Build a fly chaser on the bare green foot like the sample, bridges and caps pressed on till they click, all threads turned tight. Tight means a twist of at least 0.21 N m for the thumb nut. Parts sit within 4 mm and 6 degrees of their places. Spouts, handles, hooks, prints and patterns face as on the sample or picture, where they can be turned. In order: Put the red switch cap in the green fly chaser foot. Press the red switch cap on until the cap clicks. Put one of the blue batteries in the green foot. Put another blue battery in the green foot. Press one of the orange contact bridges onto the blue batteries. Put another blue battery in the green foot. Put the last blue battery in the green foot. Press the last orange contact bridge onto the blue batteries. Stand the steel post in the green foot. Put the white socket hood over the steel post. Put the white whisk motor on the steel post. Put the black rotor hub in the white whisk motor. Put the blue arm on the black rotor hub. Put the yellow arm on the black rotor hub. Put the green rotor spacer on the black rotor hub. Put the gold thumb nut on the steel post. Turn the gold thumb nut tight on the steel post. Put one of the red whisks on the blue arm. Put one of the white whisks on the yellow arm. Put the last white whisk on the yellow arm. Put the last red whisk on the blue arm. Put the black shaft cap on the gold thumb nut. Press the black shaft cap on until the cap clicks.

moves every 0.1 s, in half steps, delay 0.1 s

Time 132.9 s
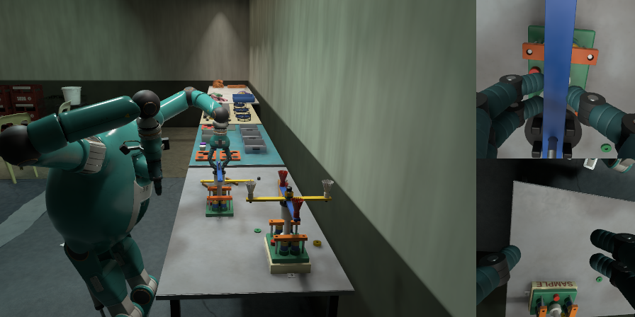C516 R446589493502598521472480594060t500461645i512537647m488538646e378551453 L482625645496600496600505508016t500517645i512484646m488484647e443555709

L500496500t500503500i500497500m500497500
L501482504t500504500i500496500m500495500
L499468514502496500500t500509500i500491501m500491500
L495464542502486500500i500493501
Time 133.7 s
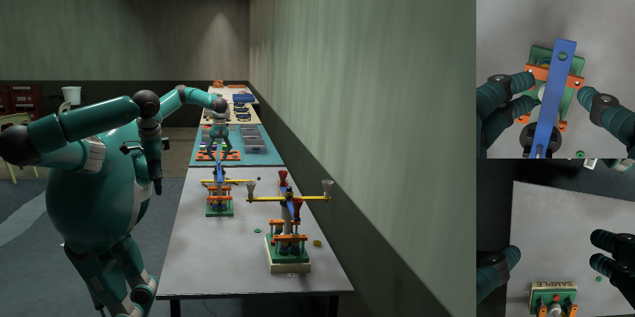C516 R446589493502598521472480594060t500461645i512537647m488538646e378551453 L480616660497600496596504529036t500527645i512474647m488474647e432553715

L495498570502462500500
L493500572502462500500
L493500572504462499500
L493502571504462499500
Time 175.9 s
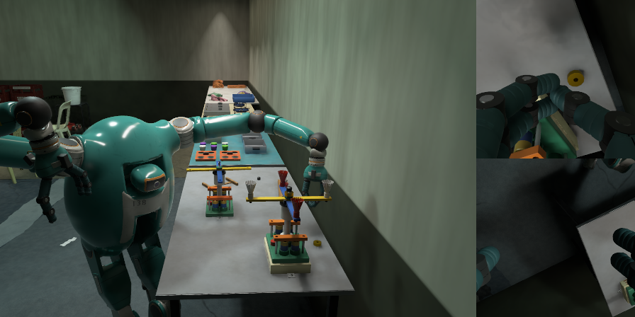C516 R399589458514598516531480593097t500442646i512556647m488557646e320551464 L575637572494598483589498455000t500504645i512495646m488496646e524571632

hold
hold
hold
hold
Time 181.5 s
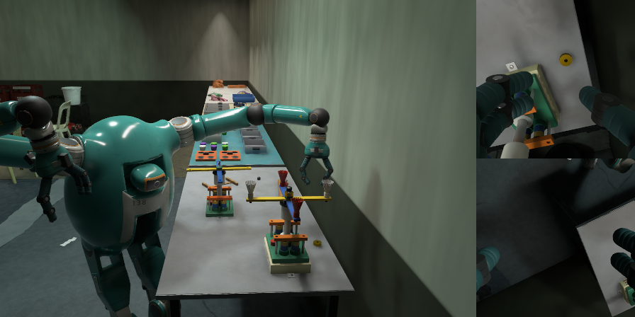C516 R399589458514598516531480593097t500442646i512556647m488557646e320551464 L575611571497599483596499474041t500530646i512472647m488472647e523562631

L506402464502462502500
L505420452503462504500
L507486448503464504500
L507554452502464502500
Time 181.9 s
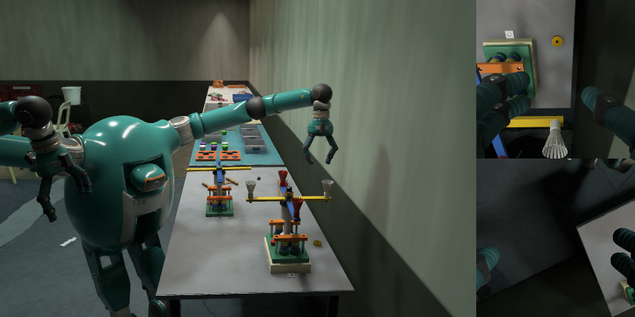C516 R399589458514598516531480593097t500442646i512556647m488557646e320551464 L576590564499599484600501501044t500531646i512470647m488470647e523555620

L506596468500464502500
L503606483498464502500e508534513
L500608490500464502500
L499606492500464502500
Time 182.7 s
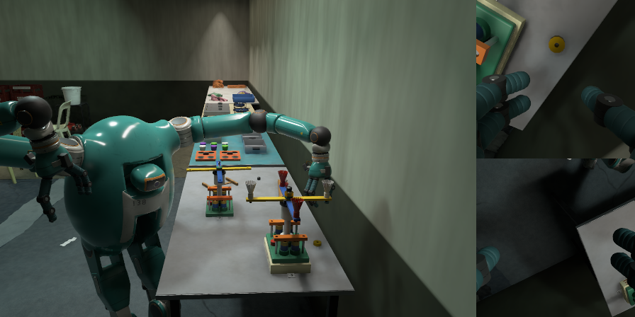C516 R399589458514598516531480593097t500442646i512556647m488557646e320551464 L577630555503599487583505555044t500531646i512470647m488470647e526569619

L500606500498470502500
L500600500500476500500
L500576500500486500500
L500548498
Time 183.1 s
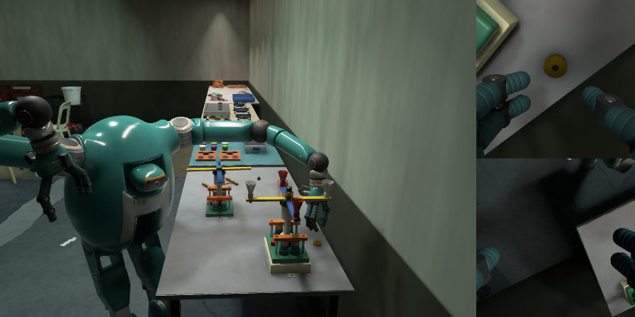C516 R399589458514598516531480593097t500442646i512556647m488557646e320551464 L577653555504599487569507573044t500531646i512470647m488470647e526580617

L500524500500498500500
hold
hold
hold
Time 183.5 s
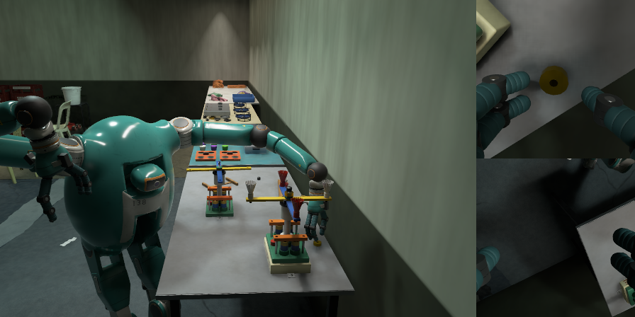C516 R399589458514598516531480593097t500442646i512556647m488557646e320551464 L577660555504599487567507574044t500531646i512470647m488470647e526583615

L500516498t500494500i500505500m500506500
L501532496
L501536496i500505500
L501526496t500494500i500505500m500506500
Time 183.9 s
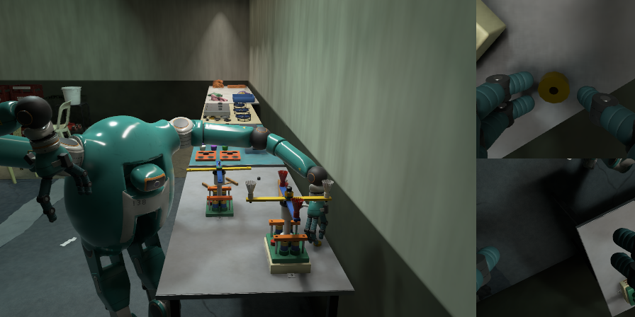C516 R399589458514598516531480593097t500442646i512556647m488557646e320551464 L578665554504599488567507574035t500527646i512474647m488475647e526585614

L500516498t500494500i500505500m500506500
Lt500495500i500505500m500506500
Lt500495500i500505500m500506500
Lt500497500i500505500m500501500
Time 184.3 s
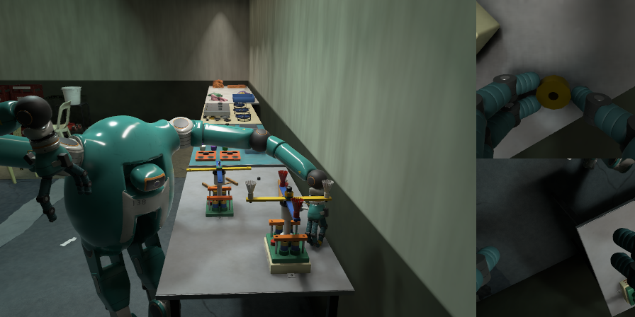C516 R399589458514598516531480593097t500442646i512556647m488557646e320551464 L578667554504599488566506574025t500522646i512479647m488480647e526587613

Lt500499500i500505500
Lt500496499i500502499m500504499
L498506500t500489497i500506498m500510497
L498506511t500483494i500510496m500514495
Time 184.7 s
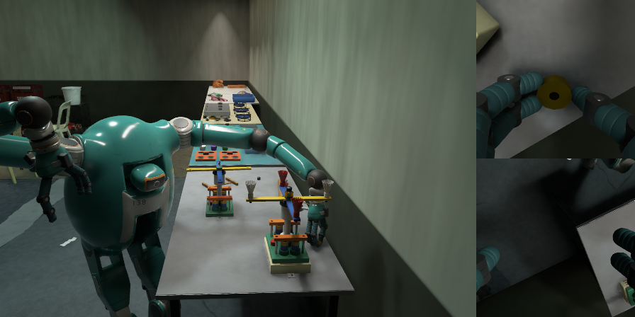C516 R399589458514598516531480593097t500442646i512556647m488557646e320551464 L578667554505599488566506574023t500522646i512481647m488481647e526587613

L496506521t500482493i500512496m500514495
L496504533i500513495m500515495
L496504543i500514495
L499504547
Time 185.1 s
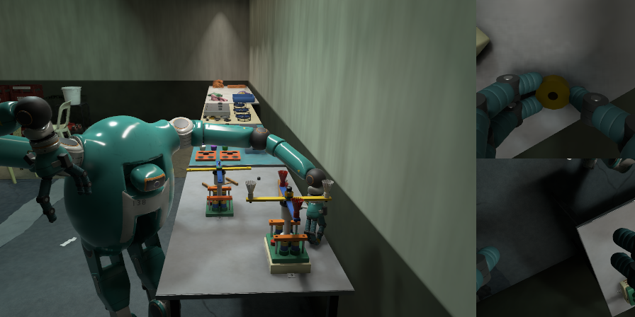C516 R399589458514598516531480593097t500442646i512556647m488557646e320551464 L577667559504599487567506574020t500519645i512481647m488482647e526586617

L499504547
L497504539e496486531
L498504531
L497504519
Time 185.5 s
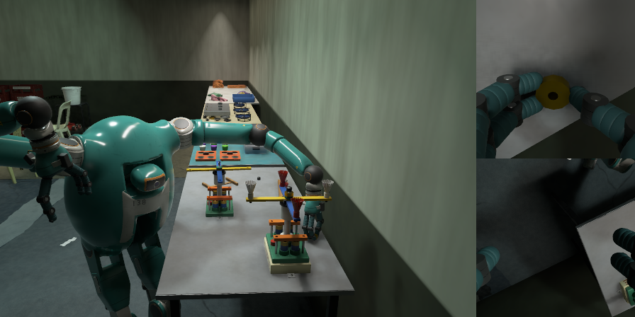C516 R399589458514598516531480593097t500442646i512556647m488557646e320551464 L577667567504599487567507574020t500519645i512481647m488482647e526584624

hold
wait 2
L500502502t500492498i500507498m500507498
Lt500499500i500501500m500501500
Lt500502500i500499500m500499500
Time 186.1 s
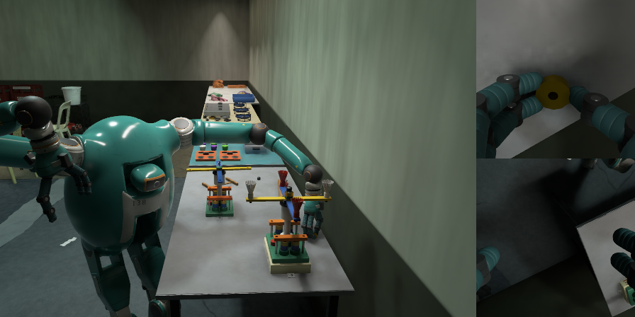C516 R399589458514598516531480593097t500442646i512556647m488557646e320551464 L577667569504599487567507574021t500519645i512481647m488482647e525583626

L500502502t500503500i500497500m500498500
L500496502t500504500i500496500m500497500
L500490502500502500500t500508500i500492499m500491499
L500484500502510502500t500510500i500491500m500489499
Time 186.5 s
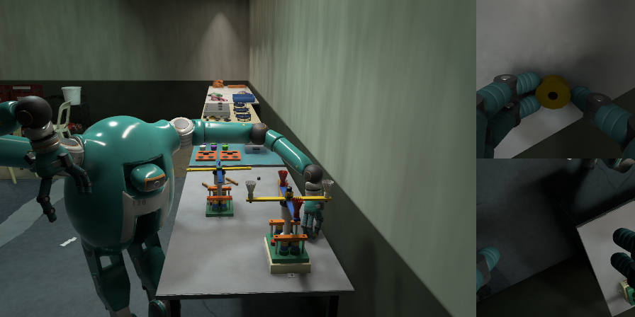C516 R399589458514598516531480593097t500442646i512556647m488557646e320551464 L577667569504599488567507574026t500522645i512478647m488479647e525583626

L502484500507518503500t500507500i500493500m500492499
L502488498509524502500i500497500
L502490500511528502500i500499500m500499500
L502490500513530502500
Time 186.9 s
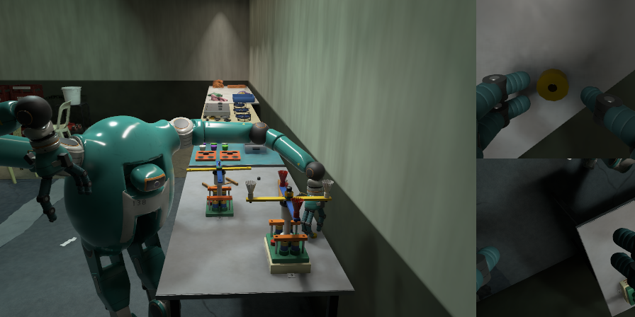C516 R399589458514598516531480593097t500442646i512556647m488557646e320551464 L577663569501600491575505566044t500531645i512470647m488470646e526582624

L502488500513528502500
L502490498508520501500
L502490498506514499500
hold
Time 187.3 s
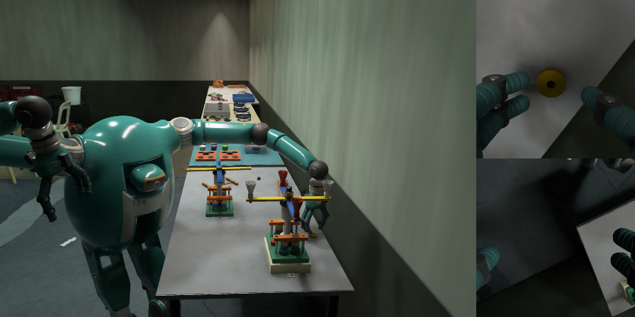C516 R399589458514598516531480593097t500442646i512556647m488557646e320551464 L577661569499600499587501550044t500531645i512470647m488470647e526582619

hold
hold
L498516500500500502500t500496500i500505500m500504500
L494530499t500495500m500505500
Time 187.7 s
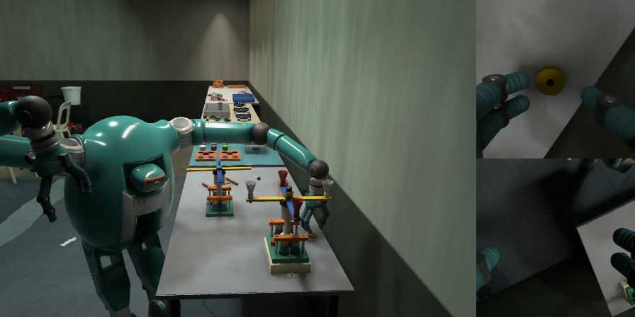C516 R399589458514598516531480593097t500442646i512556647m488557646e320551464 L578660569500600500588500547044t500531645i512470647m488470647e526581619

L494534499i500505500m500505500
L498526498t500495500i500505500m500505500
L500516500t500495500i500505500m500505500
Lt500495500i500505500m500505500
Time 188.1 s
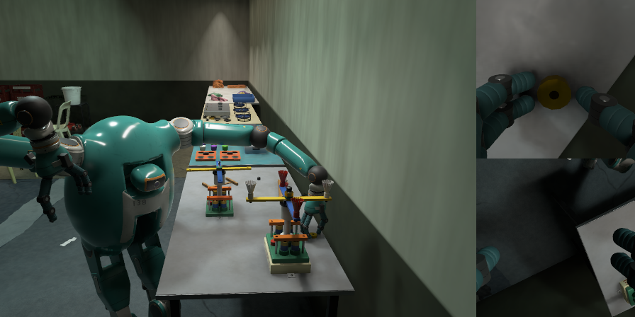C516 R399589458514598516531480593097t500442646i512556647m488557646e320551464 L577666569499600500588501547034t500526645i512475647m488475646e526585618

Lt500495500i500505500m500505500
Lt500495500i500505500m500505500
Lt500498500i500505500m500502500
Lt500501500i500505500m500499500
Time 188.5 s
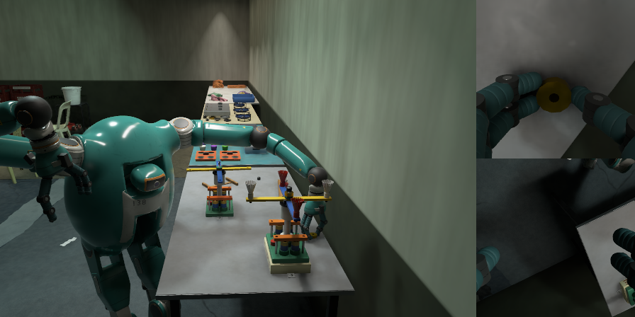C516 R399589458514598516531480593097t500442646i512556647m488557646e320551464 L577667569499600500588501547023t500521646i512481647m488479647e526585618

L500498500t500495499i500503499m500504499
L502486500t500488496i500507497m500508497
L502466500t500484494i500509496m500512496
L502434500t500488495i500508497m500509497
